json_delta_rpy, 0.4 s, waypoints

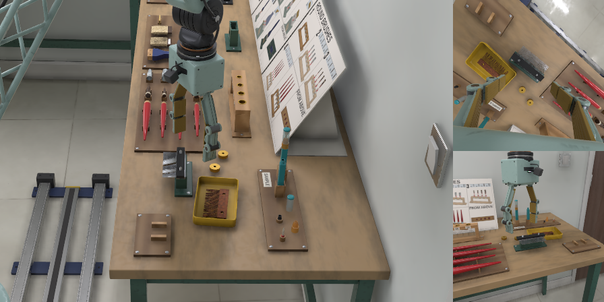R 608 -478 102, 0 0 -100, 87 50 0, 129. Base. Camera -917 -412 1136, 82 -8 -57, -6 -100 5

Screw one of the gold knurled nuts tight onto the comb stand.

{"arm": {"position": {"x": 46.4, "y": -52.6, "z": -6.2}, "rotation": {"roll": -0.4, "pitch": -0.1, "yaw": 33.7}, "grip": 0.39}, "base": {"forward": -0.1, "left": 0.0, "turn_left": 0.0}}
